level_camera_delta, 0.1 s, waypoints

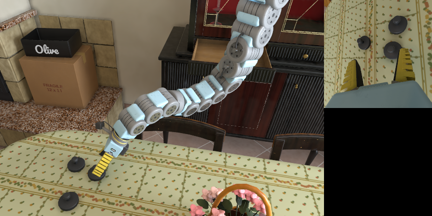R -228 715 589, -59 78 -21, -2 25 97, 92. Base. Camera 810, 0 61 80, 100 -1 0

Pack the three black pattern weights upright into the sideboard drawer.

R498487521520489511500 B500500500
